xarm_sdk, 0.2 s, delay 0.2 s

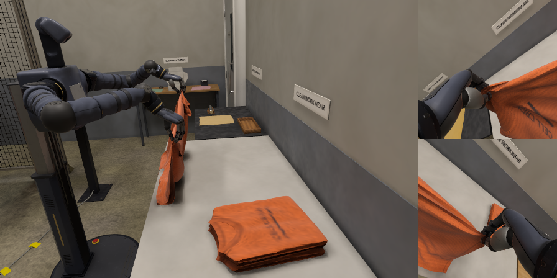R 572 -240 1127, 0 0 -100, 100 0 0, 1, tips 15 34 125, 22 50 126, 5 51 126, -12 47 122, -28 49 109. L 576 259 1214, 27 0 -96, -96 0 -27, 0, tips 16 -49 121, 19 -62 127, 3 -56 125, -13 -52 122, -27 -53 109. Base. Camera 671 -1248 1499, 3 93 -36, 100 -6 -5
right.set_servo_cartesian([572.5, -239.7, 1127.3, -179.8, 0.0, 90.3])
right.set_gripper_position(12)
right.move_thumb(14.8, 34.2, 125.2)
right.move_index(22.2, 49.9, 125.6)
right.move_middle(5.2, 51.2, 126.2)
right.move_ring(-12.3, 47.3, 122.0)
right.move_little(-28.0, 49.1, 109.3)
left.set_servo_cartesian([576.4, 259.5, 1213.9, -164.4, 0.1, -90.1])
left.set_gripper_position(0)
left.move_thumb(15.7, -48.8, 121.5)
left.move_index(19.2, -61.6, 126.6)
left.move_middle(3.4, -55.9, 125.4)
left.move_ring(-12.8, -51.6, 121.6)
left.move_little(-27.1, -53.0, 109.5)
base.move(0.0, 0.0, 0.0)

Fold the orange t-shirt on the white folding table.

right.set_servo_cartesian([609.7, -240.1, 1096.0, -180.1, 0.0, 90.3])
right.set_gripper_position(0)
right.move_thumb(18.5, 67.6, 110.1)
right.move_index(18.6, 32.7, 117.5)
right.move_middle(5.0, 40.4, 120.6)
right.move_ring(-12.3, 47.6, 121.8)
right.move_little(-27.9, 49.7, 109.2)
left.set_servo_cartesian([615.0, 258.2, 1181.9, -164.3, 0.0, -89.9])
left.move_thumb(18.7, -69.2, 110.5)
left.move_index(20.2, -40.9, 118.8)
left.move_middle(4.8, -49.3, 121.7)
left.move_ring(-12.7, -51.4, 121.5)
left.move_little(-27.5, -53.5, 109.5)
base.move(-0.1, 0.0, 0.0)
